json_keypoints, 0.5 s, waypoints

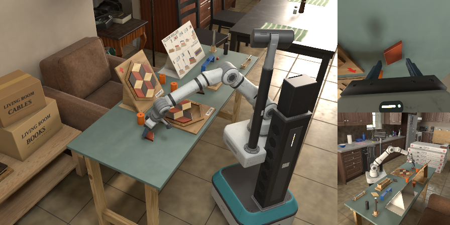R 136 694 42, 33 25 -91, -62 79 -1, 68. Base. Camera -1179 1068 1179, 75 -28 -60, -35 -93 0
{"arm": {"points": [96.5, 664.1, 151.1, 163.7, 659.8, 42.4, 109.2, 729.2, 41.8]}, "base": [0.0, 0.0, 0.000]}

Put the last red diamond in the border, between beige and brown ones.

{"arm": {"points": [97.0, 663.5, 137.3, 162.4, 661.5, 28.6, 111.6, 726.2, 28.0]}, "base": [-0.2, 0.0, 0.000]}
